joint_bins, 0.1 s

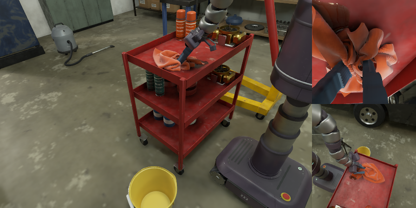R joints -8 22 -25 30 3 -13 38, 562 185 841, 52 18 -84, -33 95 0, 26. Torso joints 351. Camera -52 928 1326, 58 -51 -64, -70 -72 -7

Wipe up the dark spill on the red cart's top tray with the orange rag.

118 128 130 131 127 125 133 0 128
